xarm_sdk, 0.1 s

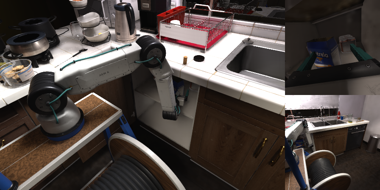R 71 -724 680, 34 -94 3, -94 -34 0, 110. Camera -404 108 1410, 55 -56 -63, -75 -66 -7
arm.set_servo_cartesian([70.6, -724.0, 679.8, 0.4, -88.0, 109.8])
arm.set_gripper_position(850)

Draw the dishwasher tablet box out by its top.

arm.set_servo_cartesian([68.0, -729.5, 676.7, 0.5, -88.2, 109.5])
